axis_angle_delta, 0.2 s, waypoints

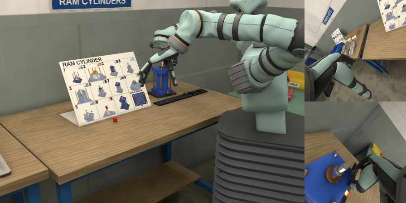R 530 -375 161, 0 0 -100, -48 -88 0, 4, tips 15 27 91, 15 49 91, 5 38 53. L 328 437 308, 0 0 -100, -94 -35 0, 81, tips 13 10 103, 18 -89 104, 3 -90 105. Base. Camera 25 1327 576, 32 -89 -33, -94 -35 1

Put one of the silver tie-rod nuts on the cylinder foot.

right position: 0.1 0.1 0.0; rotation: 0.00 0.00 -1.00 21.7; gripper: 0.1; thumb: 0.2 0.4 -0.1; index: 0.0 -0.2 -0.1; middle: 0.0 0.0 0.0
left position: 0.0 0.0 0.0; rotation: -0.38 0.91 -0.15 0.1
base: 0.0 0.0 0.0
